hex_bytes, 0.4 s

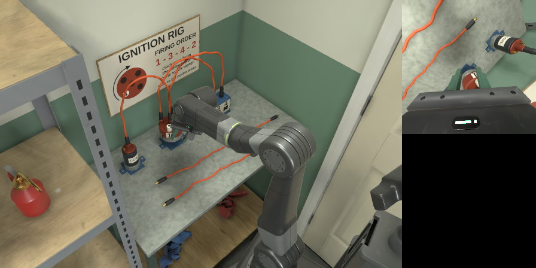R -68 962 846, -36 92 13, -93 -36 -3, 34. Camera 1099, 1 74 67, 100 -1 0

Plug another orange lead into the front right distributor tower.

92B81488480F9D2B1CAFD
